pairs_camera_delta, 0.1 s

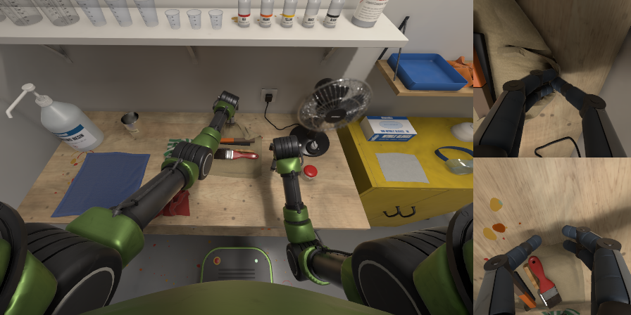R 175 27 806, 0 52 85, -25 83 -51, 29, tips 0 -24 146, 12 22 147, -12 23 146. L -32 -196 993, 1 46 89, 1 -89 46, 0, tips 0 7 146, 12 -3 147, -12 -4 147. Base. Head 0 58. Camera 1677, 0 -53 -85

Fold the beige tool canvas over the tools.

R: position x=+0 y=+0 z=+0 grip=+1 thumb thumb_x=+0 thumb_y=+0 thumb_z=+0 index index_x=+0 index_y=+0 index_z=+0 middle middle_x=+0 middle_y=+0 middle_z=+0 | L: position x=+0 y=+0 z=+3 rotation rx=+0.2 ry=+0.0 rz=+0.1 thumb thumb_x=+0 thumb_y=-32 thumb_z=-22 index index_x=+0 index_y=+26 index_z=-16 middle middle_x=+0 middle_y=+25 middle_z=-15 | base forward=+0 left=+0 turn_left=+0.0
